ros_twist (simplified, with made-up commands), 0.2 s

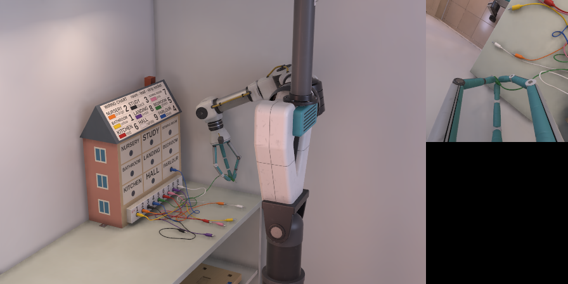R 430 -606 85, -31 1 -95, 95 2 -31, 8, tips 0 -11 198, 9 5 199, -9 5 199. Base. Camera -472 1439 1011, 41 -85 -33, -90 -43 -1

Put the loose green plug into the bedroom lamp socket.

twist: {linear: {x: 0.033, y: 0.033, z: 0.135}, angular: {x: 0.17, y: -0.43, z: 1.19}}
gripper: {position: 0.000}
thumb: {thumb_x: 0.000, thumb_y: -0.006, thumb_z: 0.004}
index: {index_x: 0.000, index_y: 0.000, index_z: 0.000}
middle: {middle_x: 0.000, middle_y: 0.000, middle_z: 0.000}
cmd_vel: {linear: {x: 0.000, y: 0.000}, angular: {z: 0.00}}
